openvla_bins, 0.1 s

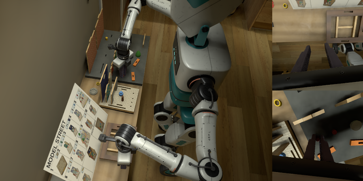R -81 -97 1516, -6 57 82, 62 -62 48, 13. L -53 302 1068, -6 57 82, 3 -82 58, 45. Base. Camera 1207, 6 -57 -82

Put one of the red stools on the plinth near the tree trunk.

128 124 122 128 128 128 15 128 128 128 128 128 128 90 128 128 128
